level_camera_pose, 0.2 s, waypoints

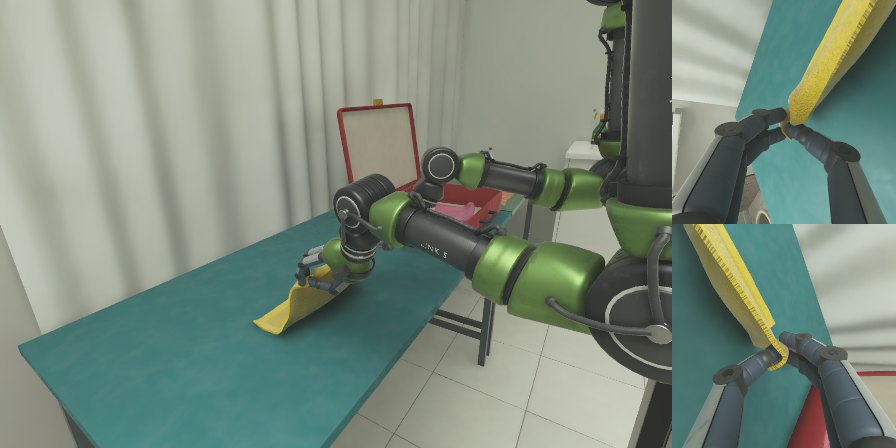R 71 310 792, -67 55 49, -22 -78 58, 0, tips 0 -7 146, 12 3 147, -12 4 147. L -69 324 616, -68 55 49, 62 78 -3, 0, tips 0 9 144, 12 -6 146, -12 -3 145. Base. Camera 473, -1 33 94, 100 4 0
R518578448433555549478422558000t500500500i500500500m500500500 L483581404432555549562578497000t500500500i500500500m500500500 B500500500

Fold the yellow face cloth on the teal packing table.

R522581445431553549480421557000t500534476i500471482m500473483 L486585401431553550561580499000t500470481i500525485m500522488 B500501500
